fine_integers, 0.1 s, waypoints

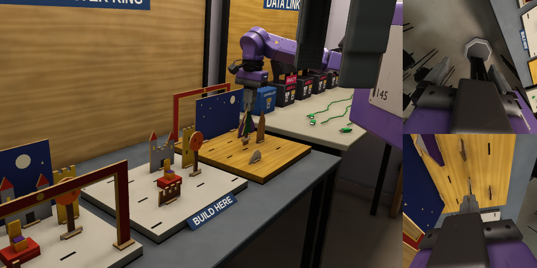R 255 -560 995, 0 -1 -100, -71 70 -1, 4. L 369 210 1241, 0 0 -100, 0 -100 0, 94. Base. Camera 522 531 1283, -10 -94 -33, -100 9 4
25481,-55988,99486,-12150,28958,-107,381,36861,20960,124098,-31412,-7,-1,9400,0,0,0

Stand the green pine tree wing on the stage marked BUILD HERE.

28262,-53698,105690,-12207,28926,-32,5,36777,21069,124009,-31415,-7,-1,9400,7,0,10
